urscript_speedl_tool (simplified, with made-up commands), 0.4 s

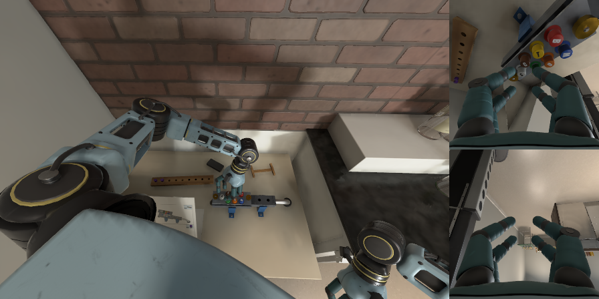R 300 554 -91, -14 76 -63, 98 0 -22, 26, tips 18 -21 131, 19 21 131, -19 20 131, -19 -21 131. L 3 621 252, -33 90 -28, 65 0 -76, 26, tips 18 21 131, 19 -21 131, -19 -22 131, -19 22 131. Base. Camera 1617, 0 80 60, 100 0 0

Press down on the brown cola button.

right: speedl(in_tool([0.000, 0.000, 0.000, 0.00, 0.00, 0.00]), a=5)
right: rq_move(196)
right: set_thumb([0.000, 0.000, 0.000])
right: set_index([0.000, 0.000, 0.000])
right: set_middle([0.000, 0.000, 0.000])
right: set_ring([0.000, 0.000, 0.000])
left: speedl(in_tool([0.016, 0.000, 0.038, 0.00, 0.00, 0.00]), a=5)
left: rq_move(197)
left: set_thumb([0.000, 0.000, 0.000])
left: set_index([0.000, 0.000, 0.000])
left: set_middle([0.000, 0.000, 0.000])
left: set_ring([0.000, 0.000, 0.000])
set_base([0.000, 0.000, 0.000])
